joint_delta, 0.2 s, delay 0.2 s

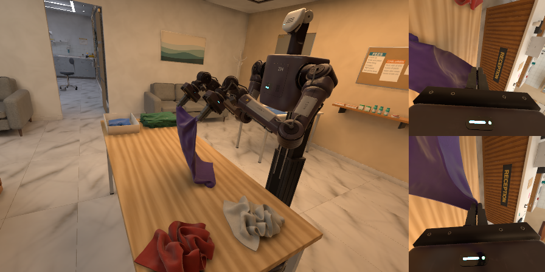R joints 15 -9 2 115 -13 -88 -91, 596 -164 1172, 65 14 -75, 73 15 67, 3. L joints 41 24 -60 114 36 -102 125, 547 71 1173, 66 14 -74, 73 15 67, 3. Torso joints 899. Base. Camera 829 886 1423, -33 -87 -36, -94 31 11

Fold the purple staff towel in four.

R493502506499467512526497 L495503498500497508506498 T543 B500500500
